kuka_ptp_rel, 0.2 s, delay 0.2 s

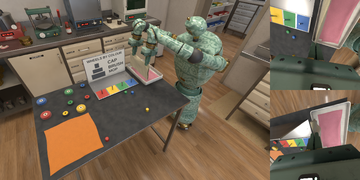R joints 138 37 -93 86 -119 124 -84, 603 -211 164, 16 -1 -99, -99 -1 -16, 2. L joints 133 -4 -85 56 145 -128 18, 603 -41 165, 16 2 -99, -99 -1 -16, 2. Torso joints 135. Base. Camera 1139 611 691, -41 -60 -68, -84 54 2

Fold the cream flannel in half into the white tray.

R: PTP_REL {A1 0.07, A2 0.68, A3 0.08, A4 0.83, A5 -0.33, A6 -0.38, A7 0.30}
R: GRIP(5.3)
L: PTP_REL {A1 0.10, A2 -0.29, A3 0.12, A4 0.22, A5 -0.54, A6 0.47, A7 0.18}
L: GRIP(0.0)
